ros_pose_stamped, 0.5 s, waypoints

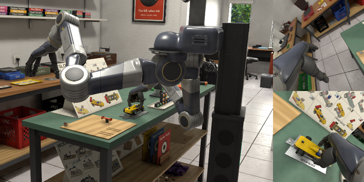R 391 -349 39, 4 5 -100, 99 -15 3, 23, tips 13 20 124, 16 72 126, 6 45 63, -10 43 56, -22 42 51. L 585 177 276, 0 0 -100, -100 0 0, 96, tips 15 12 123, 21 -106 124, 4 -106 125, -13 -107 122, -28 -104 102. Base. Camera -180 1237 499, 33 -92 -21, -94 -34 4
right_pose: {position: {x: 0.3913, y: -0.3486, z: 0.0388}, orientation: {x: -0.758, y: -0.652, z: -0.031, w: 0.005}}
right_gripper: {position: 0.0229}
right_thumb: {thumb_x: 0.0132, thumb_y: 0.0204, thumb_z: 0.1240}
right_index: {index_x: 0.0158, index_y: 0.0715, index_z: 0.1256}
right_middle: {middle_x: 0.0065, middle_y: 0.0451, middle_z: 0.0628}
right_ring: {ring_x: -0.0100, ring_y: 0.0433, ring_z: 0.0563}
right_little: {little_x: -0.0219, little_y: 0.0416, little_z: 0.0513}
left_pose: {position: {x: 0.5850, y: 0.1765, z: 0.2758}, orientation: {x: 0.707, y: -0.707, z: -0.001, w: 0.001}}
left_gripper: {position: 0.0960}
left_thumb: {thumb_x: 0.0151, thumb_y: 0.0120, thumb_z: 0.1231}
left_index: {index_x: 0.0211, index_y: -0.1057, index_z: 0.1242}
left_middle: {middle_x: 0.0040, middle_y: -0.1062, middle_z: 0.1253}
left_ring: {ring_x: -0.0125, ring_y: -0.1069, ring_z: 0.1215}
left_little: {little_x: -0.0281, little_y: -0.1044, little_z: 0.1022}
base: {forward: 0.0000, left: 0.0000, turn_left: 0.000}

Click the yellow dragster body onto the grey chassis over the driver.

right_pose: {position: {x: 0.3912, y: -0.3490, z: 0.0349}, orientation: {x: -0.757, y: -0.653, z: -0.008, w: -0.013}}
right_gripper: {position: 0.0082}
right_thumb: {thumb_x: 0.0151, thumb_y: 0.0485, thumb_z: 0.1161}
right_index: {index_x: 0.0188, index_y: 0.0456, index_z: 0.1176}
right_middle: {middle_x: 0.0065, middle_y: 0.0451, middle_z: 0.0627}
right_ring: {ring_x: -0.0101, ring_y: 0.0434, ring_z: 0.0560}
right_little: {little_x: -0.0216, little_y: 0.0416, little_z: 0.0518}
left_pose: {position: {x: 0.5850, y: 0.1765, z: 0.2755}, orientation: {x: 0.707, y: -0.707, z: -0.001, w: 0.001}}
base: {forward: -0.0001, left: 0.0002, turn_left: 0.001}
